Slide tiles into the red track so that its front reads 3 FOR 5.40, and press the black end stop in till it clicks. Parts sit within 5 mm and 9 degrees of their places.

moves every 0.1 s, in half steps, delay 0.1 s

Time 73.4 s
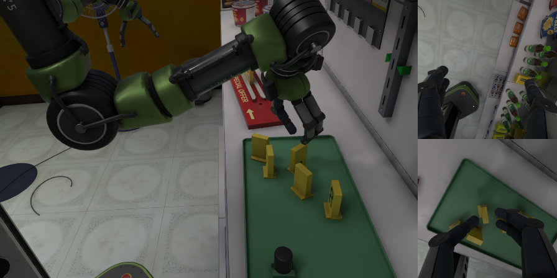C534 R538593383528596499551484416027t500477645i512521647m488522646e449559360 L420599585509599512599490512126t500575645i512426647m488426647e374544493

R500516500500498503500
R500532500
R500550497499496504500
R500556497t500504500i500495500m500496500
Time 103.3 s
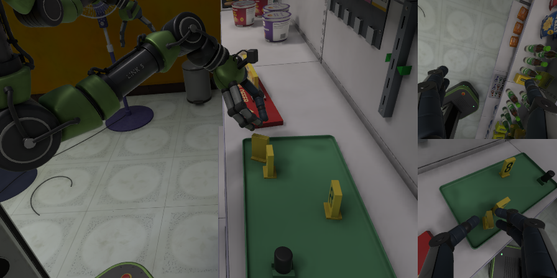C534 R520594397545575451442483421026t500478645i512521646m488522647e424560350 L420599585509599512599490512126t500575645i512426647m488426647e374544493

hold
hold
hold
R500514497500502500500
R500530497500504500500
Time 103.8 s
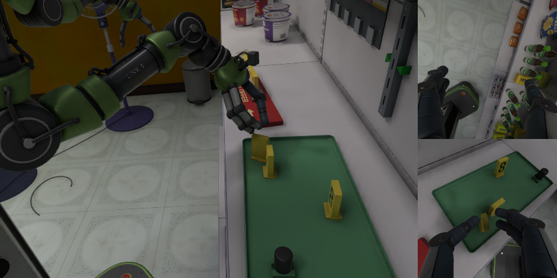C534 R520594396543575450439483423026t500478645i512521646m488522647e424560350 L420599585509599512599490512126t500575645i512426647m488426647e374544493

R500548497500506500500
R501556499t500503500i500497500m500496500
R500554497500504500500t500504500i500496500m500495500
R500544497t500504500i500496500m500495500
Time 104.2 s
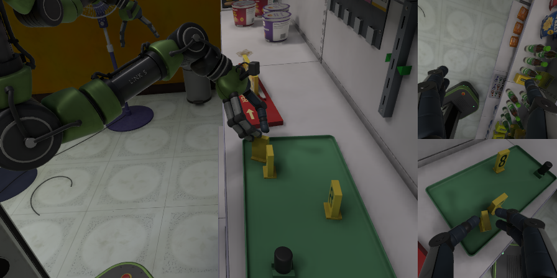C534 R520602396542575448437483424024t500479645i512520646m488520647e424560350 L420599585509599512599490512126t500575645i512426647m488426647e374544493

Rt500504500i500496500m500495500
R500512497t500504500i500496500m500495500
Rt500504500i500496500m500495500
Rt500504500i500496500m500495500
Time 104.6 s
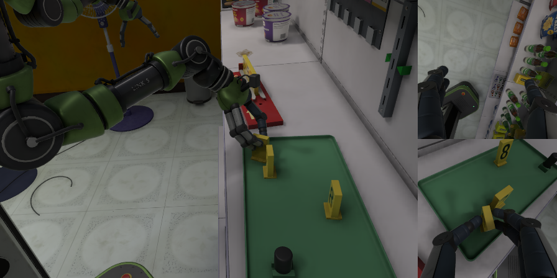C534 R520606396541575448436482425014t500484645i512515646m488514647e425560350 L420599585509599512599490512126t500575645i512426647m488426647e374544493

Rt500504500i500496500m500495500
Rt500499500i500495500m500499500
Rt500506498i500496499m500495498
Rt500518491i500487494m500486493
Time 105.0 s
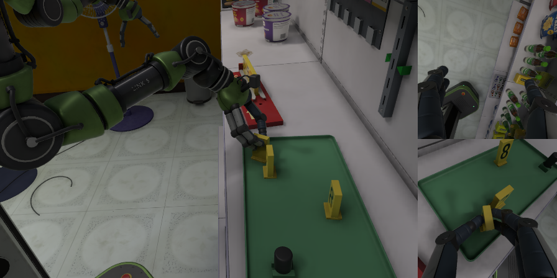C534 R520606396541575448436483425010t500485646i512513647m488512647e425560350 L420599585509599512599490512126t500575645i512426647m488426647e374544493

Rt500529484i500480490m500478489
Rt500530482i500478488m500476487
hold
Ri500478488
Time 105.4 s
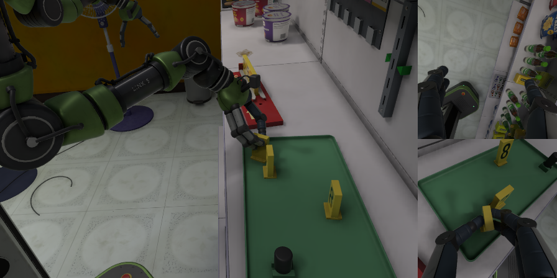C534 R520606396541575448436483425006t500488644i512511646m488511646e425560350 L420599585509599512599490512126t500575645i512426647m488426647e374544493

R499490499500498500500
R500476503500496500500
R500464508501488499500
R501462518501476499500
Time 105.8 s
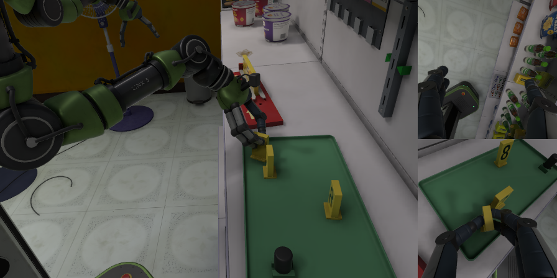C534 R520604396542575448438483424006t500488644i512511646m488511646e424560350 L420599585509599512599490512126t500575645i512426647m488426647e374544493

R503466525500464500500
R504474533501458501500
R504484535503454500500
R505490537503452500500
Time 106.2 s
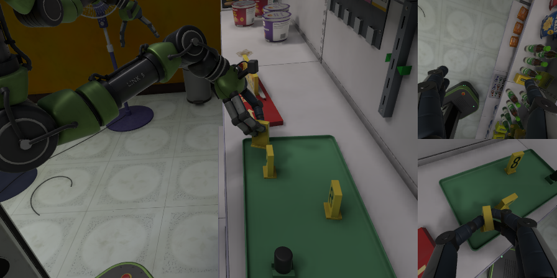C534 R521599401551575458454483413006t500488644i512511646m488511646e422560348 L420599585509599512599490512126t500575645i512426647m488426647e374544493

R505496537503452500500
R507496535503452500500
R505496534501452501500
R504496533501452501500
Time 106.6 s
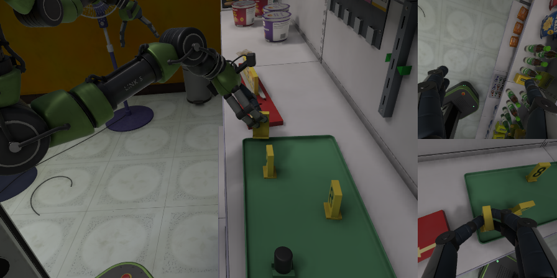C534 R522598409561576477483484403006t500488644i512511646m488511646e420559347 L420599585509599512599490512126t500575645i512426647m488426647e374544493

R505498531501452501500
R505498531503452500500
R507496530503452500500
R507496530503452500500
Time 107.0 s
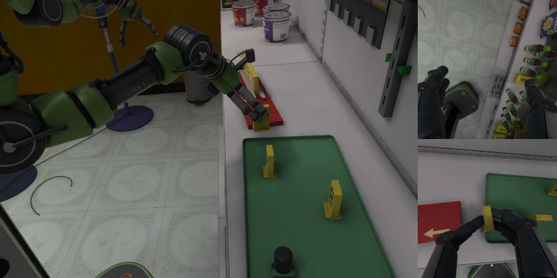C534 R523598415565576493507484401006t500488644i512511646m488511646e420559349 L420599585509599512599490512126t500575645i512426647m488426647e374544493

R507496530503452500500
R505496531501452501500
R507496530501452501500
R507496530501452501500
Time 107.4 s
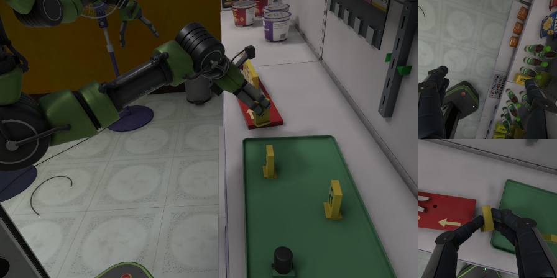C534 R524598420564576511534485407006t500488644i512511646m488511646e422560352 L420599585509599512599490512126t500575645i512426647m488426647e374544493

R507498530503452500500t500527484m500476487
R507498530503452500500
R507496530503452500500
R507496530501452501500
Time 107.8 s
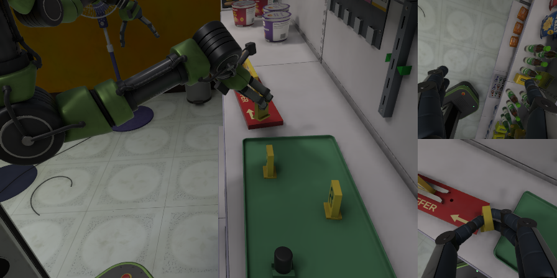C534 R525598426558576529558486420006t500488644i512511646m488511646e428561356 L420599585509599512599490512126t500575645i512426647m488426647e374544493

R507496530501452501500
R508496531503452500500
R510496533503452500500
R510498533501452501500
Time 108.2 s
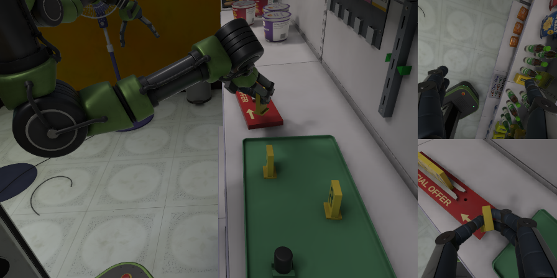C534 R526597432547576545578487439006t500488644i512511646m488511646e437561360 L420599585509599512599490512126t500575645i512426647m488426647e374544493

R508496534500452500500
R508498537500452500500
R508498537501452501500
R510498538501452501500
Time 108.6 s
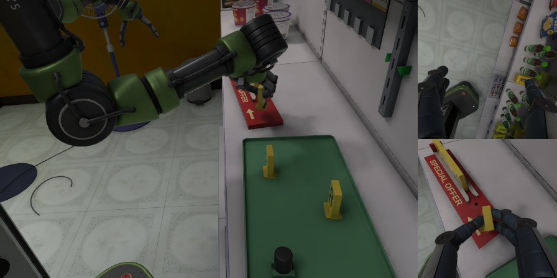C534 R527597439533576557592487463006t500488644i512511646m488511646e448559365 L420599585509599512599490512126t500575645i512426647m488426647e374544493

R510502538501452501500
R511508540501454501500
R508516534501462501500
R504522524500472500500
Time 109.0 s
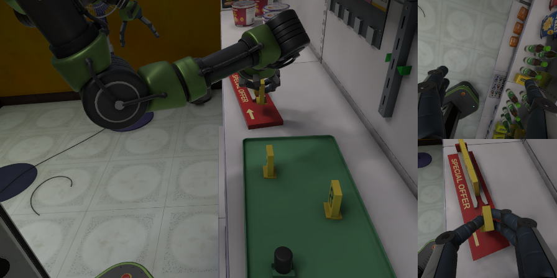C534 R529598446516575564599488490006t500488644i512511646m488511646e461555372 L420599585509599512599490512126t500575645i512426647m488426647e374544493

R501520513500484500500
R499512504
hold
hold
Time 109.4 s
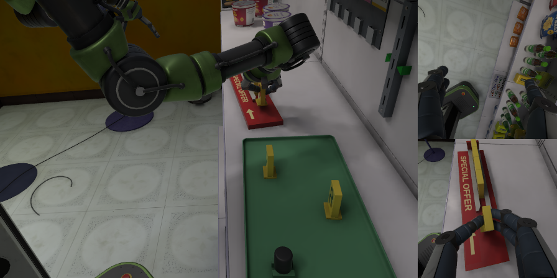C534 R529601449509575565599489499006t500488644i512511646m488511646e464554374 L420599585509599512599490512126t500575645i512426647m488426647e374544493

hold
hold
R500510500500500497500
R500518503501498496500
